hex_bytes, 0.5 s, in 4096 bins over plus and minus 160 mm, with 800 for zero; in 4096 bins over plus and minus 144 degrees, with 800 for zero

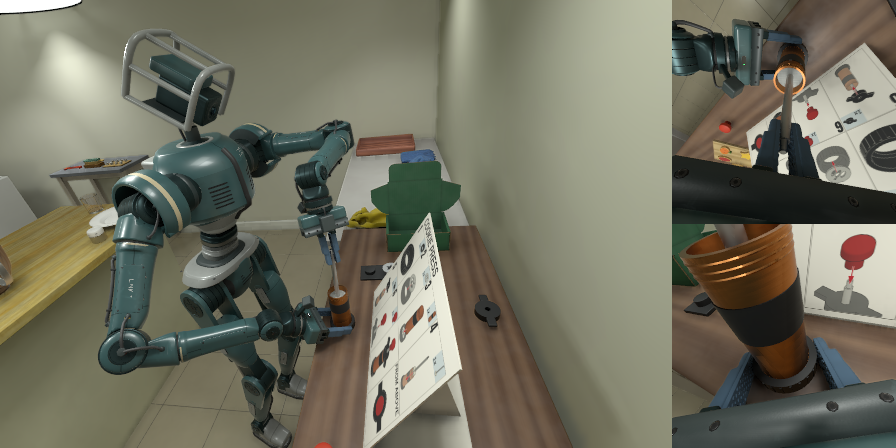R -73 682 629, 82 44 37, 41 0 -91, 67. L -68 464 631, 12 94 -32, 92 2 39, 11. Base. Camera 698, -6 50 86, 99 13 0

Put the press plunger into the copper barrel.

8008008008008008007BE936804B558058027FEFF4800800800
